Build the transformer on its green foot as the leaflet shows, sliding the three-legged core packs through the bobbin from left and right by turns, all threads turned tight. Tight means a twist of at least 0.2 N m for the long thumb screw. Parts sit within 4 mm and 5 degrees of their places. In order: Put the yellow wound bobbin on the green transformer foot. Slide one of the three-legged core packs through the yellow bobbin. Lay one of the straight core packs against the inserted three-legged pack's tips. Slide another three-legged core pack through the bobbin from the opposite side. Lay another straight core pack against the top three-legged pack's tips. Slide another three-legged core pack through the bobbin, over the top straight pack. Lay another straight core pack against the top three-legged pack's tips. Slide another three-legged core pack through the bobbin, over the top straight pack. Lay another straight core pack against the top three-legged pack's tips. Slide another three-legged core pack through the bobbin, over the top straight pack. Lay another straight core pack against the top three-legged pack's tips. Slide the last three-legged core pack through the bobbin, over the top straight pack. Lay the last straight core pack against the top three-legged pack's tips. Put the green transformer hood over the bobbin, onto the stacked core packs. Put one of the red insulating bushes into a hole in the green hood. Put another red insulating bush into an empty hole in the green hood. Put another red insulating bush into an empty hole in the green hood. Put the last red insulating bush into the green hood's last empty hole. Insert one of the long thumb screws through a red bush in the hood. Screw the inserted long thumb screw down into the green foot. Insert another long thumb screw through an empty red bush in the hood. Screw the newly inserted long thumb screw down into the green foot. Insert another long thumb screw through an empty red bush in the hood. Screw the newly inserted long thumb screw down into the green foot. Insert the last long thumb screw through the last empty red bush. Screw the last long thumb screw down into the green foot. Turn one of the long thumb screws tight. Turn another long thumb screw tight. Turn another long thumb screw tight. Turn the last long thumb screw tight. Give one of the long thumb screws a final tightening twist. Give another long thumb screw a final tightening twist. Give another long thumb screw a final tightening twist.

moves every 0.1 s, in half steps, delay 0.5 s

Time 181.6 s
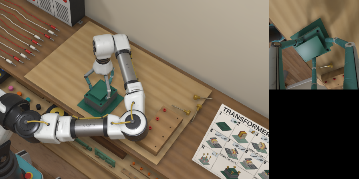C554 R485862514499600498599501489086t500451700i543525699m457525699e515807434

R597508419500512500500i490494500m510494500e484534402
R597510419499510498500i490494500m510494500
R597510419499510498500t500508499i494497498m505497498
R597510417501510497500t500502500i499500500m501500500
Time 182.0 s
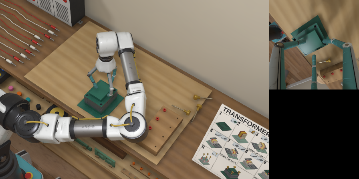C554 R491855509499600498599501487065t500457699i532518699m468518699e514807425

R597510419501512497500t500506500i498499500m502499500
R597510419499512498500t500509500m502499501
R595510420499510498500t500512500
R585516427499510498500t500512500
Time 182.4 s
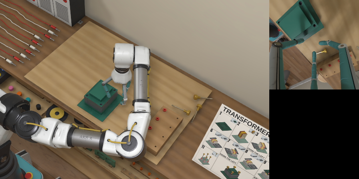C554 R509857495499600499598501480047t500454700i519511699m481511699e511813410

R572522438501508497500t500512500
R546528460t500503499i496498499m504497499
R523528480t500510497i485491495m515491495
R506518494t500504501i501501501m499501501
